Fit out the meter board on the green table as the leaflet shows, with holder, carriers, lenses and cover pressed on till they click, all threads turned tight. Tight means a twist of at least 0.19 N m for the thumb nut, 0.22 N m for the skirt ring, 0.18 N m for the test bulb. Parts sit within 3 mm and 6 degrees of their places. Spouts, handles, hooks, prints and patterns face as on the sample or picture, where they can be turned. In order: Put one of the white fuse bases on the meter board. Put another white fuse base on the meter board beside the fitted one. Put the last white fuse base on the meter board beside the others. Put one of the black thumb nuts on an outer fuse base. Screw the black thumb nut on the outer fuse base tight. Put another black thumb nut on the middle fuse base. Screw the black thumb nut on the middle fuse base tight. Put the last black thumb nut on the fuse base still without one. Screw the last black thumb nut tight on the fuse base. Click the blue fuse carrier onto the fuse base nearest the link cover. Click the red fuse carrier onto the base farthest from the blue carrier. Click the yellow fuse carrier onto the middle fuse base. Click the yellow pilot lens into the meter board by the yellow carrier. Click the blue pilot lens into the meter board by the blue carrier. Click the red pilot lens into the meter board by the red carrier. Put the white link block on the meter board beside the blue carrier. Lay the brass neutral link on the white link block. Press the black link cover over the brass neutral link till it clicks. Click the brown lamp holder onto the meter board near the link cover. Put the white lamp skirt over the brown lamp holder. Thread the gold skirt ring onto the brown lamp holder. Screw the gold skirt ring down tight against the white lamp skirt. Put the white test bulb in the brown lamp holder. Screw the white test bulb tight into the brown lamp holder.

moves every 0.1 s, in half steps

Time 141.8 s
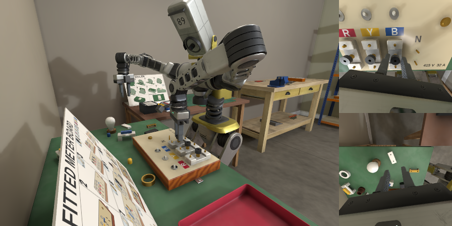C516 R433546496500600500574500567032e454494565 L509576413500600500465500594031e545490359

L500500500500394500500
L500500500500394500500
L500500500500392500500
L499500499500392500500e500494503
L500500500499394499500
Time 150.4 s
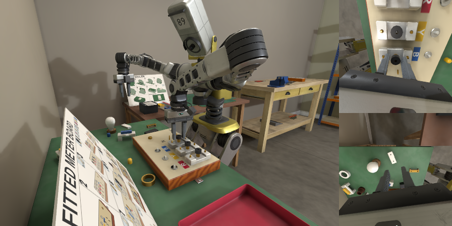C516 R433546496500600500574500567032e454494565 L508576413500600500405500467032e546492358

hold
L500500500500500500468
hold
hold
hold
L500500500500508500500
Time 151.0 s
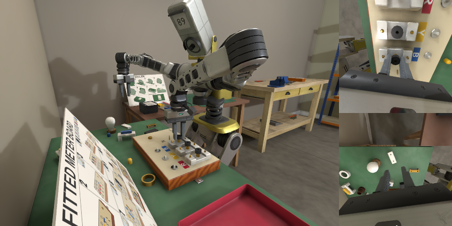C516 R433546496500600500574500567032e454494565 L508576413500600500406500467022e546492358

L500500500500544500500
L500500500500582500500e499496501
L500500500500602500500
L500500500500606500500
L500500500500608500500e499502499
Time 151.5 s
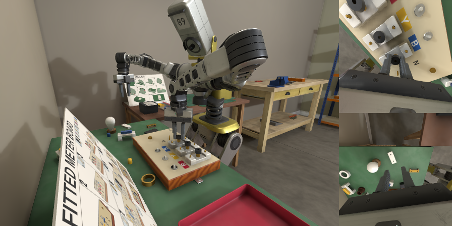C516 R433546496500600500574500567032e454494565 L509576413500600500406500535022e546492358

L500500500500608500500
L500500500501608499500e499498501
L500500500501606499500
L500500500500606500500
L500500500501606499500e499498501
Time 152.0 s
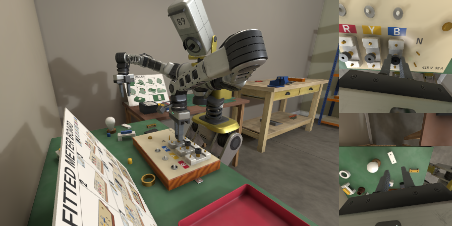C516 R433546496500600500574500567032e454494565 L509576413500600500476500597022e546493358

L500500500501608499500
L500500500500608500500
L500500500501606499500e500500500
L500500500501606499500
L500500500501608499500
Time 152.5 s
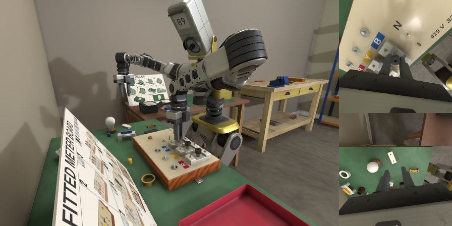C516 R433546496500600500574500567032e454494565 L509576412500600499567501574022e546493358

L500500500501608499500e500500500
L500500500501606499500
L500500500501606499500
L500500500501608499500e499500501
L500500500500608497500
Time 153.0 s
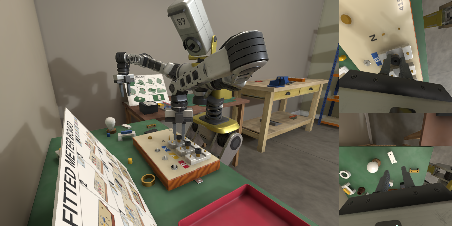C516 R433546496500600500574500567032e454494565 L508576412499600500599501486022e546493358

L500500500500606497500
L500500500500606497500e497502500
L500500500499608499500
L500500500499608499500e497494503
L500500500500606497500
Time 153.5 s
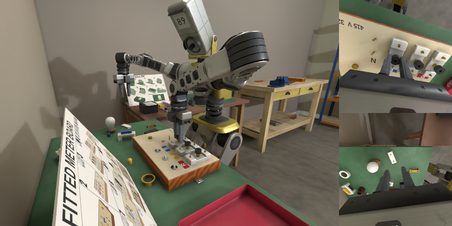C516 R434546496500600501574500567032e454494565 L508576413499600500544500410022e546493358

L500500500499606499500
L500500500500608500500e499496501
L500500500500608500500
L500500500500606500500
L500500500500600500500
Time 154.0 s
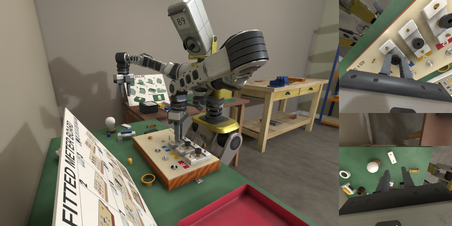C516 R433546496500600500574500567032e454494565 L508576413500600500451500413022e546493358

L500500500500564500500
L500500500500524500500
hold
hold
L500500500500500500510
